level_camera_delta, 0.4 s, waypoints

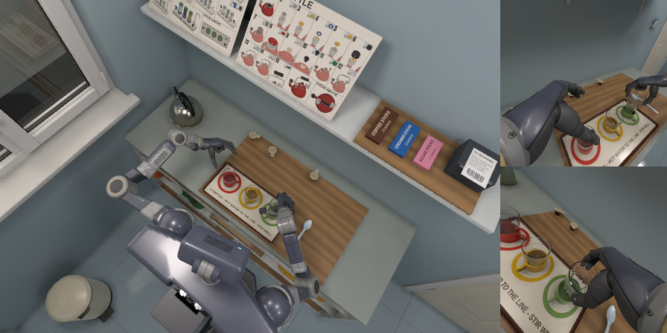R 201 1381 445, -14 98 13, 32 -8 95, 61, tips 15 8 124, 24 84 125, 6 84 125, -10 43 56, -22 41 51. L -45 1254 619, 49 76 -44, -77 14 -62, 92, tips 15 7 125, 24 -100 126, 7 -100 125, -10 -40 66, -22 -39 60. Base. Camera 2347, 5 91 42, 100 -5 0

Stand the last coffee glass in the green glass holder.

R499533499500500500485t501518498i499490499m500493499r500500500l500500500 L500500500500500500499t500500500m500500500r500500500l500500500 B500500500
